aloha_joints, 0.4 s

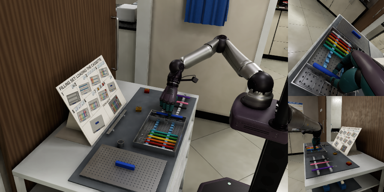R joints 41 75 84 109 -52 49 -43, 424 209 926, 0 2 -100, -14 99 2, 0, tips 15 37 123, 16 58 125, 6 44 66, -10 41 58, -21 40 53. Torso joints 687. Base. Camera 58 1297 1646, 38 -79 -48, -89 -45 5
[0.715, 1.316, 1.473, 1.906, -0.914, 0.855, -0.755, 0.00, 0.015, 0.037, 0.123, 0.016, 0.058, 0.125, 0.006, 0.044, 0.066, -0.010, 0.041, 0.058, -0.021, 0.040, 0.053, 0.687, 0.000, 0.000, 0.000]

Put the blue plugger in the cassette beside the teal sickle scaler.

[0.494, 1.294, 1.401, 1.878, -0.977, 0.697, -0.594, 0.00, 0.016, 0.045, 0.121, 0.018, 0.049, 0.122, 0.006, 0.044, 0.063, -0.010, 0.042, 0.056, -0.021, 0.041, 0.051, 0.687, 0.000, 0.000, 0.000]
